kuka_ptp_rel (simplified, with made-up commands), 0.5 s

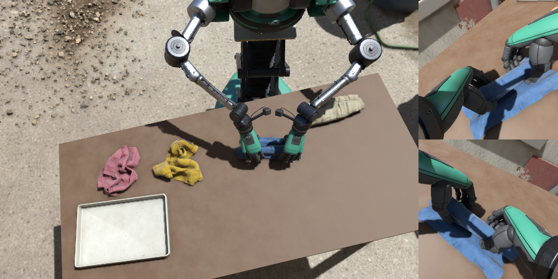R joints 96 35 -108 88 69 -37 61, 595 -51 829, -11 28 -95, 98 17 -7, 38, tips 15 19 125, 21 73 126, 4 73 125, -13 73 122, -27 76 109. L joints 77 33 -82 85 59 -52 52, 599 40 826, -12 -24 -96, -98 18 8, 41, tips 15 -18 124, 21 -74 125, 4 -75 125, -12 -74 122, -27 -75 109. Torso joints 229. Base. Camera 1152 -166 2154, -42 -7 -91, 0 100 -7

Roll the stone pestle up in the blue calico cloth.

R: GRIP(19.9)
R: SET_thumb({thumb_x 0.1, thumb_y 3.7, thumb_z -0.6})
R: SET_index({index_x 0.0, index_y -3.5, index_z -0.2})
R: SET_middle({middle_x 0.0, middle_y -7.8, middle_z 0.2})
R: SET_ring({ring_x 0.0, ring_y -7.9, ring_z 0.0})
R: SET_little({little_x -0.1, little_y -7.0, little_z 0.0})
L: GRIP(24.3)
L: SET_thumb({thumb_x -0.1, thumb_y -1.6, thumb_z 0.4})
L: SET_index({index_x 0.0, index_y 6.6, index_z 0.5})
L: SET_middle({middle_x 0.1, middle_y 7.3, middle_z 0.4})
L: SET_ring({ring_x 0.0, ring_y 8.3, ring_z 0.1})
L: SET_little({little_x 0.1, little_y 8.0, little_z 0.0})
